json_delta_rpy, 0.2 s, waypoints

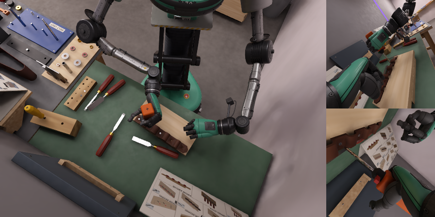R 549 -147 1007, 78 -62 -4, 61 78 -10, 16, tips 18 -3 123, 18 30 91, 4 27 86, -9 26 86, -25 46 108. L 520 47 929, 3 -50 -87, -6 86 -50, 0, tips 21 -44 81, 18 -48 124, 6 -44 74, -10 -40 66, -22 -39 60. Base. Camera 718 -75 1732, -33 2 -94, -6 100 4

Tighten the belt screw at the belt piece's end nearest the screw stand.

{"right": {"position": {"x": -3.0, "y": -3.5, "z": 12.1}, "rotation": {"roll": 0.2, "pitch": 0.2, "yaw": 0.0}, "grip": 0.01, "thumb": {"thumb_x": -5.1, "thumb_y": 6.4, "thumb_z": 0.9}, "index": {"index_x": -1.2, "index_y": -5.0, "index_z": -7.1}, "middle": {"middle_x": 0.0, "middle_y": -3.0, "middle_z": -10.5}, "ring": {"ring_x": 0.6, "ring_y": -3.2, "ring_z": -8.1}, "little": {"little_x": 2.5, "little_y": -1.9, "little_z": -0.9}}, "left": {"position": {"x": -0.4, "y": 0.0, "z": -0.3}, "thumb": {"thumb_x": 0.0, "thumb_y": -0.1, "thumb_z": 0.1}, "index": {"index_x": -0.8, "index_y": -0.4, "index_z": -0.2}, "middle": {"middle_x": 0.0, "middle_y": 0.0, "middle_z": 0.1}, "ring": {"ring_x": 0.2, "ring_y": 0.3, "ring_z": 0.3}, "little": {"little_x": 0.2, "little_y": -0.2, "little_z": 0.4}}, "base": {"forward": 0.1, "left": -0.1, "turn_left": 0.0}}
